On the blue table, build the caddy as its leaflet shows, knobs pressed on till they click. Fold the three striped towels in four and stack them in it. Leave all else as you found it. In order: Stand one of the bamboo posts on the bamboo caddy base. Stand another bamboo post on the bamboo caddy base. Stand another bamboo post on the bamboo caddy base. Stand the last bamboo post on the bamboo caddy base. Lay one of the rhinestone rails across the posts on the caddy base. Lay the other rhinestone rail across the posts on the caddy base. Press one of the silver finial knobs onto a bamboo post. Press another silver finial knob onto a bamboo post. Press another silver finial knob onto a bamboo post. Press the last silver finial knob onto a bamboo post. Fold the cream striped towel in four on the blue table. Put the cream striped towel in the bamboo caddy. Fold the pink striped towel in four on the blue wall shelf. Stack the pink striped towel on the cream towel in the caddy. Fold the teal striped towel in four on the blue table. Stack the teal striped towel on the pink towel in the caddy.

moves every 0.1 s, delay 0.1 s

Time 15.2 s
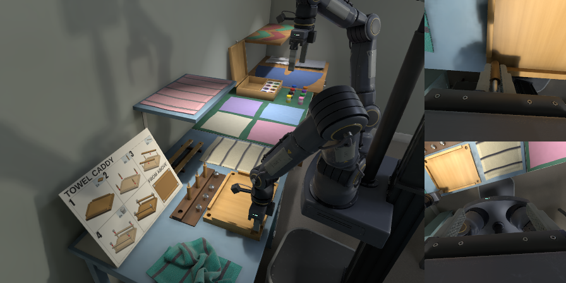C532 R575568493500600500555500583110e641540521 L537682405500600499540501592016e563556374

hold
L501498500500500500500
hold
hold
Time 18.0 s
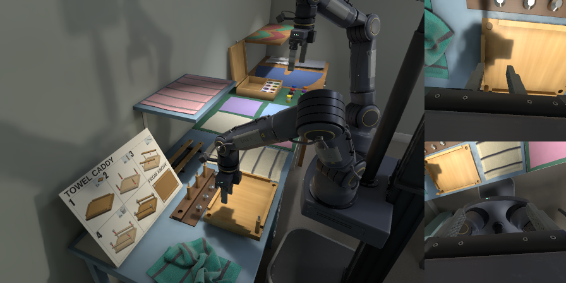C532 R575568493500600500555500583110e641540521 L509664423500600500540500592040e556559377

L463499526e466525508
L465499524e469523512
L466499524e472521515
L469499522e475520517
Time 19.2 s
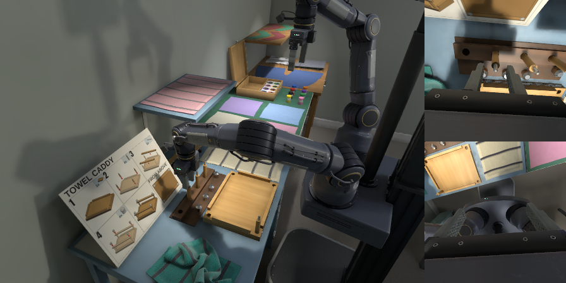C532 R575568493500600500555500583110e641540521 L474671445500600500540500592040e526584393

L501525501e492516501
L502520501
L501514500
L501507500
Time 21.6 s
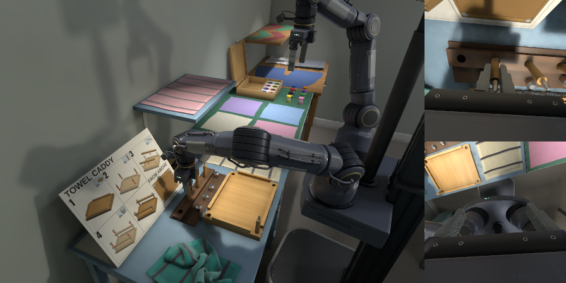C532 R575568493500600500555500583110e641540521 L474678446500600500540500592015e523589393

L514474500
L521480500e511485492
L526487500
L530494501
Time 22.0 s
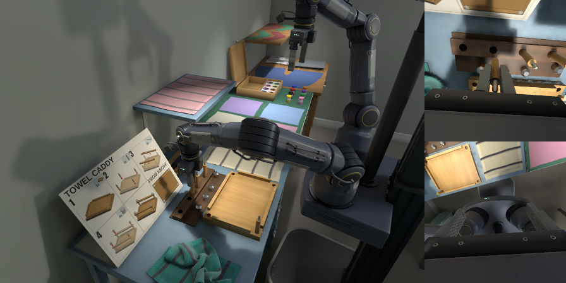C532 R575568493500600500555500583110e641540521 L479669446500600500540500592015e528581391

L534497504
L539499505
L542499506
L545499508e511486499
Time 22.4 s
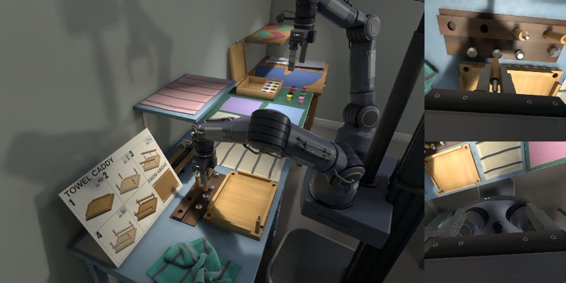C532 R575568493500600500555500583110e641541521 L493667447500600500540500592015e533575389

L547499510e510487501
L550499511e510486504
L551499512e509486506
L550499511e507488508
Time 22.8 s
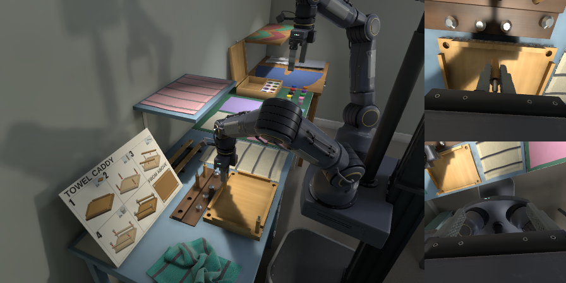C532 R575568493500600500555500583110e641540521 L512668451500600500540500592015e538568389

L549499511e506489510
L549499512e505491512
L546499512e503493514
L542499510e501495514
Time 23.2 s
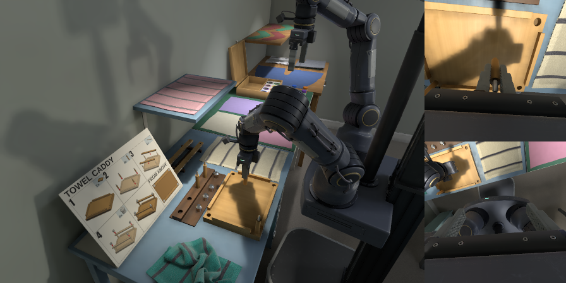C532 R575568493500600500555500583110e641540521 L533668456500600500540500592015e541563394

L539499510e500496515
L533500509e499498515
L529500508e498499515
L525503507e495501516
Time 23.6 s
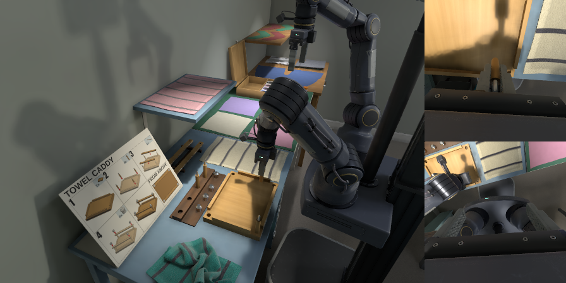C532 R575568493500600500555500583110e641540521 L549668461500600500540500592015e541560400

L524507506e493505519
L521511506
L519512506
L514511504
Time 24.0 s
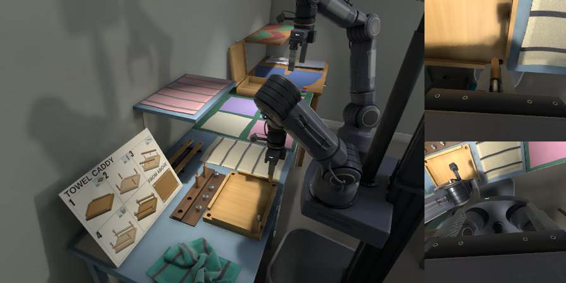C532 R575568493500600500555500583110e641540521 L559671464500600500540500592015e538562408

L510508502
L505504501
hold
hold
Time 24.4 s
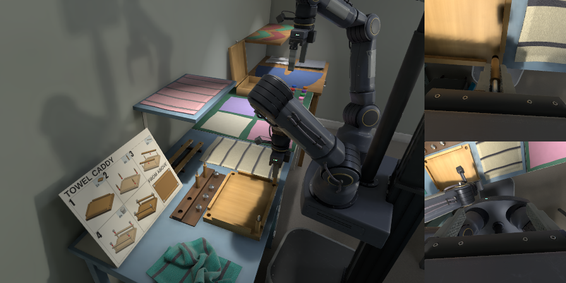C532 R575568493500600500555500583110e641540521 L563674465500600500540500592015e536564413

hold
L501502500
L501504500
L501505500
L501506500
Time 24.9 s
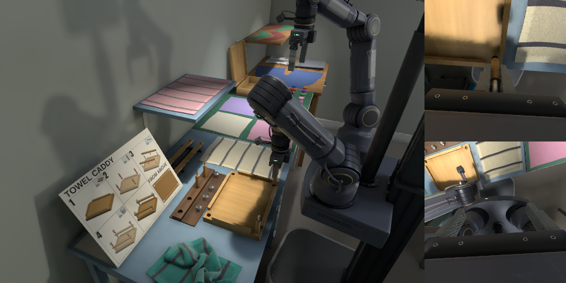C532 R575568493500600500555500583110e641540521 L563675465500600501540499592015e535564414

L501507500
L501507499
L501506499
L501506500
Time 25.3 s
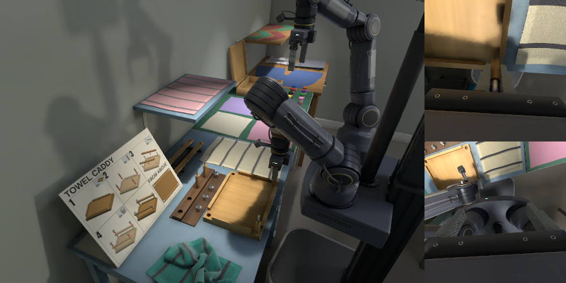C532 R575568493500600500555500583110e641540521 L563678465500600501540499592015e534566416

L501506500
L501507500
L501507500
L501506500
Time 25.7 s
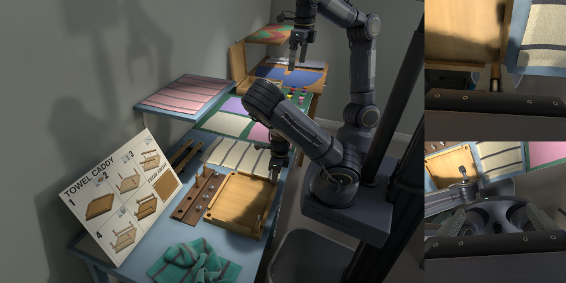C532 R575568493500600500555500583110e641540521 L563681465500600500540500592015e532568419

L501504499
L501505499
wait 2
L501504499
R501499499 L501502499500500500510
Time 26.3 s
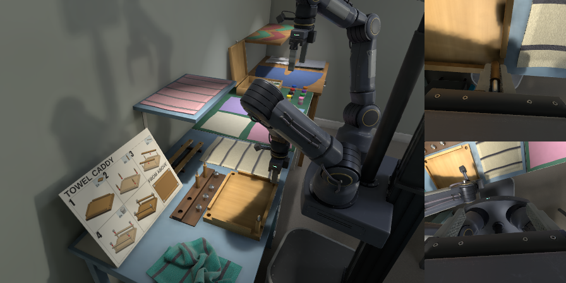C532 R575568493500600500555500583110e641540521 L563682465500600500540500592015e532569419

L501500499500500500503
L501499499500500500517
hold
hold
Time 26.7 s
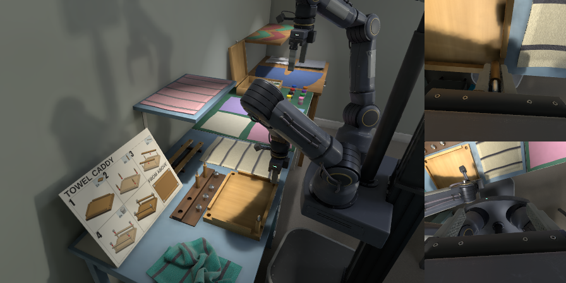C532 R575568493500600500555500583110e641540521 L563682465500600500540500592024e532569419

hold
L500499500500500500508
hold
L501498500
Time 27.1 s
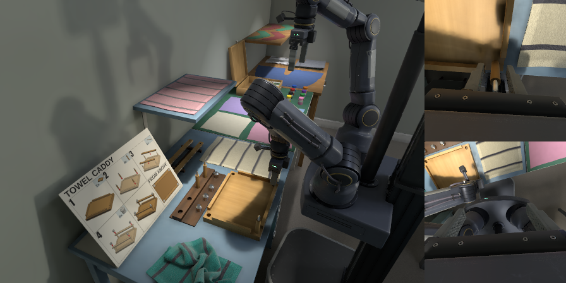C532 R575568493500600500555500583110e641540521 L563682465500600500540500592040e532568419

L501492500
L501484500e506492489
L501475500e511487482
L501470499
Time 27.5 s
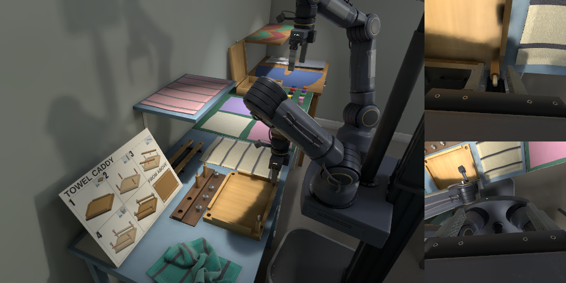C532 R575568493500600500555500583110e641540521 L563677465500600500540500592040e534566417

L501473500
L501480500
L501489500
hold
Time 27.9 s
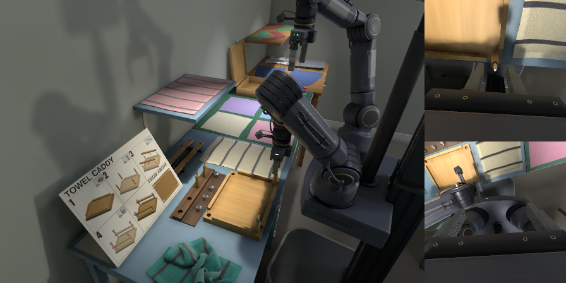C532 R575568493500600500555500583110e641540521 L563667465500600500540500592040e540560409

hold
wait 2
L492496499500500501500
L483493498501500503500
L474491496502500504500
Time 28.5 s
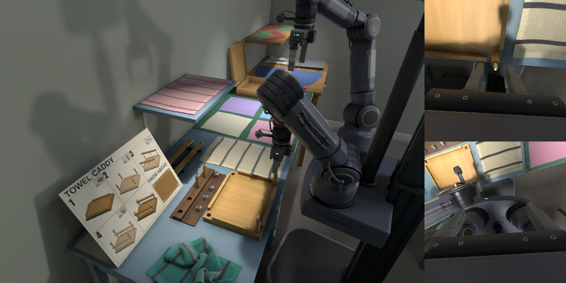C532 R575568493500600500555500583110e641540521 L562666465500600500540500592040e541559408

L468491496502500505500
L465494496502500505500
L465498497502500505500e502502486
L462499497502500506500e499504488
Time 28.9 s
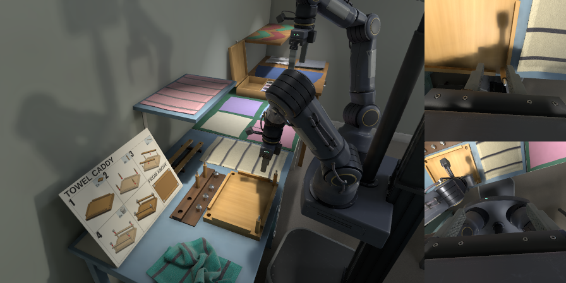C532 R575568493500600500555500583110e641540521 L549663463493600503540500592040e545557400

L458499497503500506500
L456499498503500506500
L453500497503499507500
L452500498503499507500
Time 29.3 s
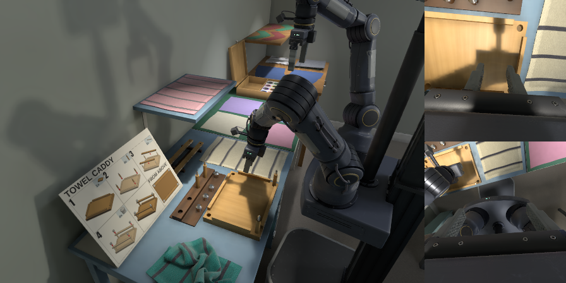C532 R575568493500600500555500583110e641540521 L531663462485599507540500592040e545558396

L451500498503500507500
L454499499503500507500e491510494
L456499498503500507500
L459499499502500506500
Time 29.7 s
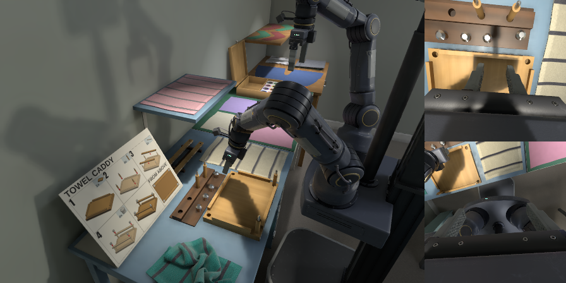C532 R575568493500600500555500583110e641540521 L510663461476596511540500592040e542562393

L463499499502500505500
L469499499502500505500
L475499499502500504500
L483499500501500503500
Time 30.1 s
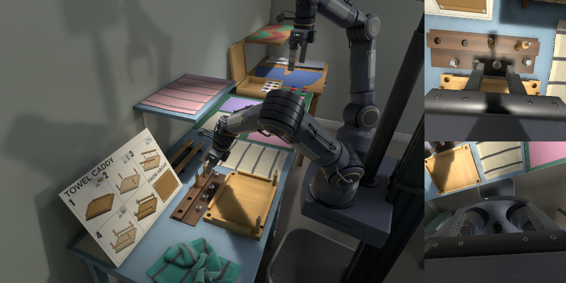C532 R575568493500600500555500583110e641540521 L493663460469594514540500592040e539565392

L489499499
hold
L500499500500500501500
hold
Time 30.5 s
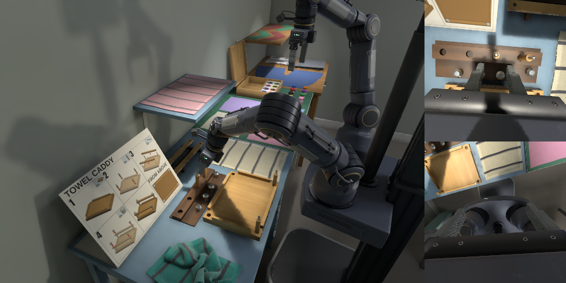C532 R575568493500600500555500583110e641540521 L487663460466593515540500592040e537567392

hold
L501499500
hold
L499502501
L497506502
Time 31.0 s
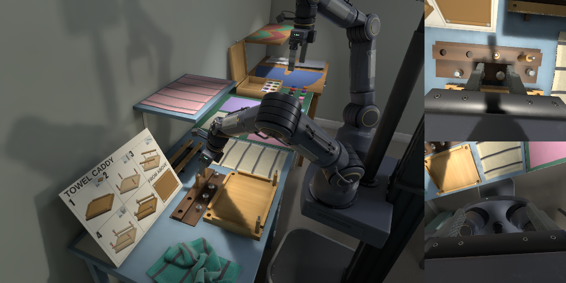C532 R575568493500600500555500583110e641540521 L487663460466593515540500592040e538567392

L493511504
L489516506e485517504
L488520506
L490520505
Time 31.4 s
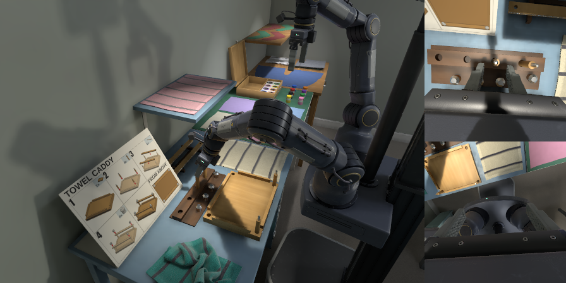C532 R575568493500600500555500583110e641540521 L483669462466593515540500592040e533571394

L492519504
L494519504
L495517503
L497513502
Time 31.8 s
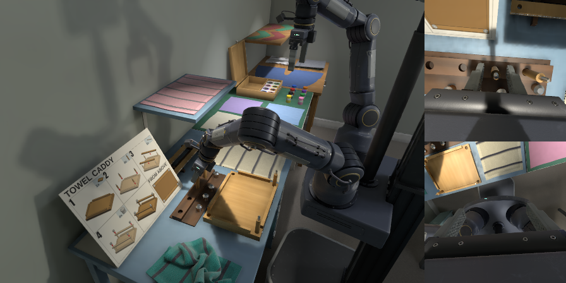C532 R575568493500600500555500583110e641540521 L480678463466593515540500592040e528578397

L498508501
L499503501
hold
hold
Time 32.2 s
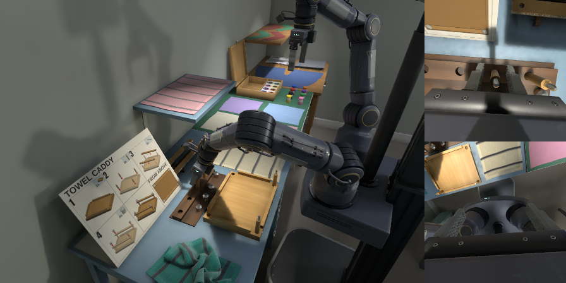C532 R575568493500600500555500583110e641540521 L478681464466593515540500592040e526581398

hold
L502499500500500500460
hold
hold
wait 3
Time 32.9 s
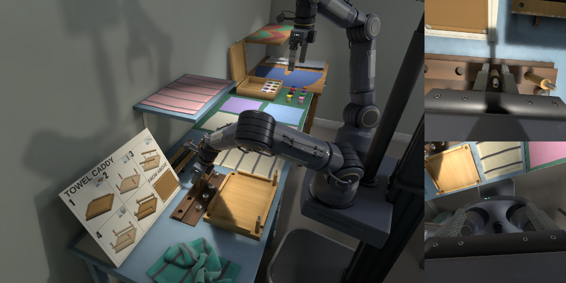C532 R575568493500600500555500583110e641540521 L479681464466593515540500592016e526581398

hold
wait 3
L501495500
L501490500
L501485500
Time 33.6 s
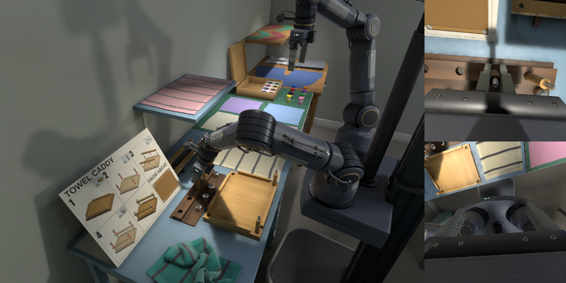C532 R575568493500600500555500583110e641540521 L479680464466593515540500592015e526580398

L501482499
L502479496e507491492
L504478492e510489489
L506480486e513487487
